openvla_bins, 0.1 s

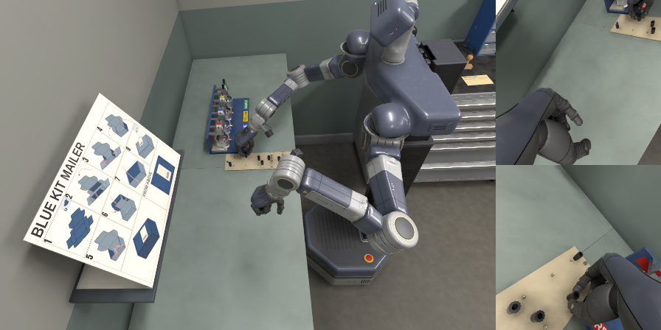R -9 -51 1408, 9 64 77, -94 31 -15, 1, tips 15 35 124, 16 59 125, 7 44 68, -10 40 61, -21 40 55. L 78 138 963, 32 69 65, 84 11 -53, 12, tips 15 -27 124, 15 -65 125, 7 -43 74, -10 -40 66, -22 -39 60. Base. Camera 1074, -9 -63 -77

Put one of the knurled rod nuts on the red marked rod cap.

126 121 121 128 128 127 1 128 128 128 128 128 128 128 128 128 128 128 128 128 128 128 128 128 128 128 128 128 31 128 128 128 128 128 128 128 128 128 128 128 128 128 128 128 128 128 128
